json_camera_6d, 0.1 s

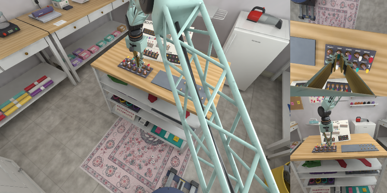R -45 -246 1053, 5 53 85, -86 -41 31, 11. Camera 778, 0 -60 -80
{"arm": {"position": [-0.045, -0.246, 1.053], "rotation": [-0.512, 0.744, -0.430, -0.857, -0.410, 0.311], "gripper": 0.011}}

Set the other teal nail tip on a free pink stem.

{"arm": {"position": [-0.045, -0.242, 1.058], "rotation": [-0.511, 0.745, -0.428, -0.858, -0.411, 0.309], "gripper": 0.000}}
